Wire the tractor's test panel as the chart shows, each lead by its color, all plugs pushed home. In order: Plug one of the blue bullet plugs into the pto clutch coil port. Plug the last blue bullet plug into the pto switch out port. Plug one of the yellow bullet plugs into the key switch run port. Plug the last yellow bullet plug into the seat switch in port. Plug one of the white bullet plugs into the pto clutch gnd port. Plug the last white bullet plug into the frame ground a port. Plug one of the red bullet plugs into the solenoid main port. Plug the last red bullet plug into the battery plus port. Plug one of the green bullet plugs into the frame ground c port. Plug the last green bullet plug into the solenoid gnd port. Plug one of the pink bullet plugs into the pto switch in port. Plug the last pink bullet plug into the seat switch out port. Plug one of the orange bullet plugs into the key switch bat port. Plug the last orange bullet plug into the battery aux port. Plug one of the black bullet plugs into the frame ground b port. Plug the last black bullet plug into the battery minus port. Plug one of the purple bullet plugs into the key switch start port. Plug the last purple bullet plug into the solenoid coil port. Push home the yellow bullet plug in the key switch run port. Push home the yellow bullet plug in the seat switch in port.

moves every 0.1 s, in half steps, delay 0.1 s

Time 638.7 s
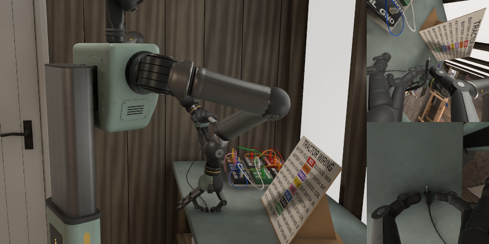C511 R523648598489599500401489502021t500480628i523602629m500519631r477601630e565540545 L534593658552560439541420455004t500511644i523423645m500490646r477422645e442494713

hold
hold
Rt500501502m500496500
Rt500503502m500495500
Rm500495500
Rt500503502m500495500
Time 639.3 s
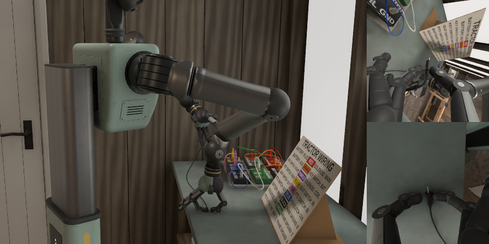C511 R523648599490599501401490502015t500482627i523602629m500515631r477601630e565540545 L534593658552560439541420455004t500511644i523423645m500490646r477422645e442494713

Rt500502502m500495500
Rt500502502
Rt500502502
Rt500499501m500498499r500501499
Rt500500499i500497503m500495497r500499500
Ri500494505m500494496r500497502
R494486499t500502500i500494505m500494497r500497503 L499496498
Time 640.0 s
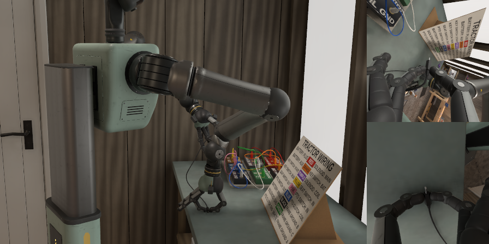C511 R523649599490599501401490502009t500484627i523601630m500511631r477599632e565540545 L534593658552560439541420455004t500511644i523423645m500490646r477422645e442494713

R496456498i500495504r500498501 L500494497
R500422497505494504500i500495504 L500488497
R505398497512482506500t500503499i500494504m500495498r500498501 L499480498e492498503
R515392497517472507500t500504498i500494504m500494497r500493504 L498476497e485498506
R531398495522466507500t500505498i500495504m500493496 L498476497e486500505
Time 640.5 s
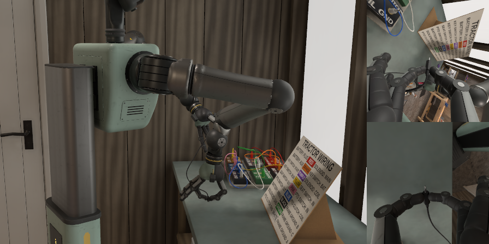C511 R523631598486599505401487492006t500484628i523592637m500508630r477595635e567528535 L534591658552560439541420455004t500511644i523423645m500490646r477422645e440493714

R545408495526464506500i500493504m500492496r500493504 L499478498e488496504
R556418493529462507500i500494503r500494504 L499478498t500474486m500540470e491492501
R563426493531460505500t500505498i500497501r500495503 L499478498
R569432494531460503500i500496502r500494503 L499478498
R569434494534460500500i500494503r500494503 L497476500
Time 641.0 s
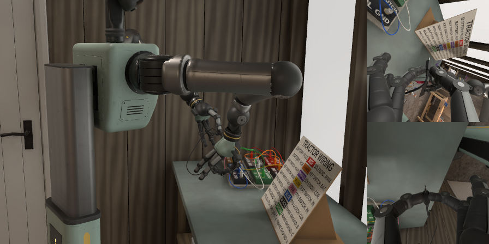C511 R538607597476594524412489455005t500485628i523585642m500508630r477585641e562518507 L534585658552560439541420455004t500512644i523423645m500490646r477422645e437491714

R571434494535460498500m500493496r500495503 L497476500
R572434491534462496500t500504498i500495502r500496502 L497476500
R571434494534464496500m500494497 L497478500
R574432495533466494500r500498501 L496478501
R576430493531470493500 L498478501
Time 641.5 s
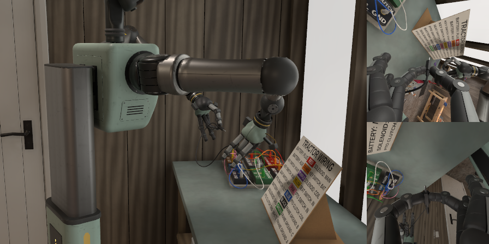C511 R557589596466584543433511426005t500485629i523578645m500508631r477578645e555515495 L534579658552561439541420455004t500512644i523423645m500490646r477422645e435488714

R567436495527478493500i500501500 L498480501
R551452496518486495500t500503498m500495497r500501500 L497486500
R529470499509492496500i500502499r500502499e505486511 L496490501
R507488500i500502499r500503499
R498496501i500503499r500503499
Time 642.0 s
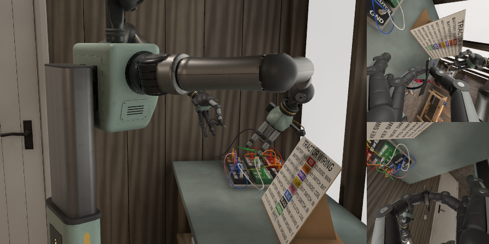C511 R571576595462577552446528420005t500485628i523579644m500508631r477579644e555513495 L535575658552561439541420455004t500512644i523423645m500490646r477422645e434486713

Ri500503499r500503499
R497498500i500502499 L497498500
hold
Rr500501499
L496498501
hold
R496498498
hold
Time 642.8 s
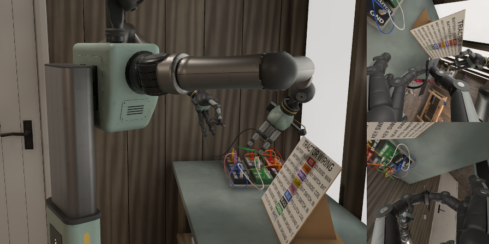C511 R571576595462577552446527421005t500485628i523582643m500508631r477583643e555513495 L534575658552561439541420455004t500512644i523423645m500490646r477422645e434486713

hold
hold
B500501497
B499504490
R496498501 B499507481
L494498499 B499510474
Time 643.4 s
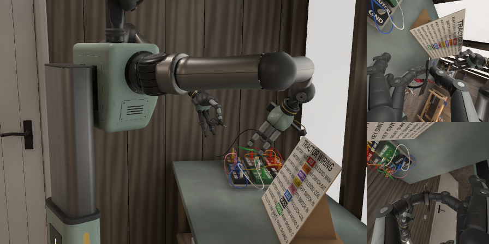C511 R571576592463577553444527422005t500485628i523582643m500508631r477583643e551513492 L535575657550561438540420454004t500512644i523423645m500490646r477422645e437486714

B498512467
B497515460
B497517453
B498519447
B498521441
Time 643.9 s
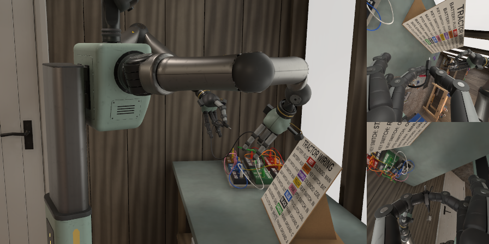C511 R566576577472577558433527431005t500485628i523582643m500508631r477583643e530513480 L540575646541561432533420449004t500512644i523423645m500490646r477422645e453486718

B497524436
B497525432
B497527427
B497528424
B496529421
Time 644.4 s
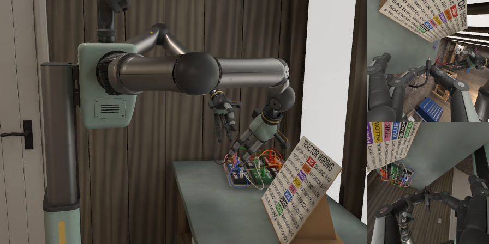C511 R553576554487577563418527450005t500485628i523582643m500508631r477583643e492513469 L546575627522561424519420442004t500512644i523423645m500490646r477422645e480486719

B497529419
B497530417
B497531416
B496531416
B497530418
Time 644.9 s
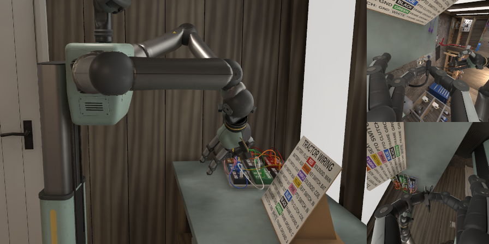C511 R527576529509577564406527481005t500485628i523582643m500508631r477583643e446513469 L545575600495561421498420439004t500512644i523423645m500490646r477422645e511486710

B497530419
B497529421
B497528423
B497527427
B497525432
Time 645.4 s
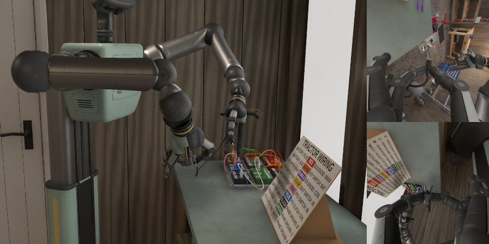C511 R499576516527577558404527509005t500485628i523582643m500508631r477583643e404513482 L537575579472561426481420443004t500512644i523423645m500490646r477422645e537486694

B497523436
B497521441
B497520446
B498517453
B498515460
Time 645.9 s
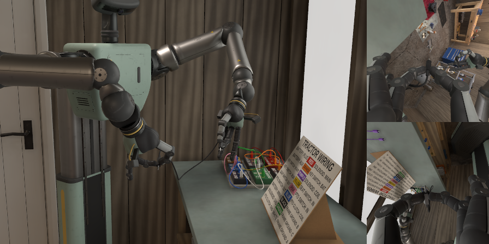C511 R478576512538577551408527528005t500485628i523582643m500508631r477583643e376513499 L528575566458561433470420448004t500512644i523423645m500490646r477422645e552486677

B498512467
B498510474
B499506482
B499504489
hold
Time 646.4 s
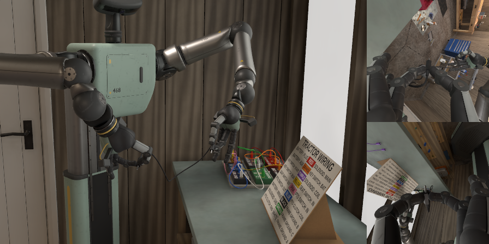C511 R468576511543577547411527537005t500485628i523582643m500508631r477583643e366513507 L523575560451560437464420451004t500512644i523423645m500490646r477422645e557486670

hold
hold
R514504524 L512504528504498502500
R533510548 L524510556508494504500
R550518572 L539514585513490508500
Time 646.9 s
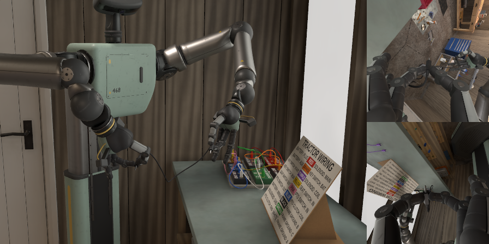C511 R470577514544577547411527537005t500485628i523582643m500508631r477583643e368513507 L524576563451561438466421449004t500512644i523423645m500490646r477422645e557486674

R563522587 L548518601518486509500
R567524592 L550520607522484511500
R567524590e565506484 L548520603524484513500
R567524590e571506482 L547520599526482513500
R565524589e578514490 L546520597529478514500
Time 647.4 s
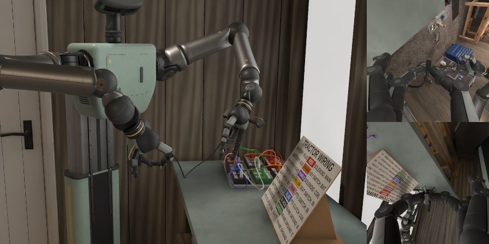C511 R487584536543577547411527537005t500485628i523582643m500508631r477583643e383515503 L537581590453567443482429431004t500512644i523423645m500490646r477422645e555485695

R563526587e584514491 L545520596529478514500
R565526589e591514495 L546518597531476513500
R565524589e595518500 L546518594530474511500
R565524589502502499500e593524508 L546520594530474511500
R563524587e600524514 L544518594530474511500
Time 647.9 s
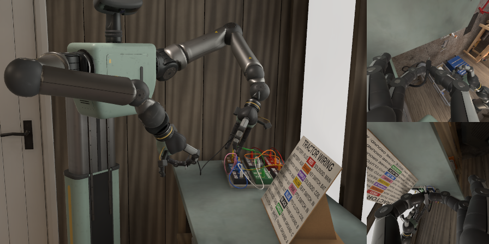C511 R506591560543577547411527537005t500485628i523582643m500508631r477583643e408520503 L550587615456576452507449414004t500512644i523423645m500490646r477422645e550485709

R565524589e603522521 L544516594530472508500
R563526587e597524527 L545518593530472508500
R562526586e594526534 L545516593530472508500
R564524585e595522541 L545516593529472507500
R563524587 L544518594528472505500
